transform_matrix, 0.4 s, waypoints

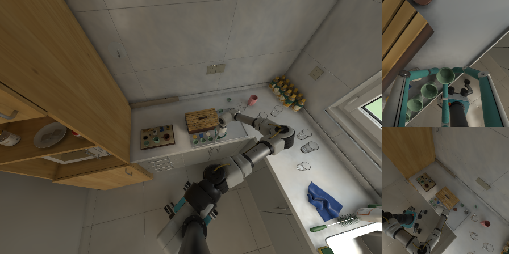R 233 -593 37, 0 1 -100, -94 34 0, 41, tips 0 -26 199, 23 13 199, -24 14 199. Base. Head -46 59. Camera 47 -61 1074, 36 -37 -86, -72 -70 0
matrix: -0.341 -0.940 -0.001 0.233 -0.940 0.341 0.005 -0.593 -0.005 0.002 -1.000 0.037; gripper: 0.041; thumb: 0.000 -0.026 0.199; index: 0.023 0.013 0.199; middle: -0.024 0.014 0.199
base: 0.000 0.000 0.000
head: -0.799 1.026

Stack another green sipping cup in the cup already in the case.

matrix: -0.342 -0.940 0.000 0.260 -0.940 0.342 0.005 -0.561 -0.005 0.002 -1.000 0.083; gripper: 0.026; thumb: 0.000 -0.016 0.197; index: 0.009 0.005 0.195; middle: -0.010 0.006 0.195
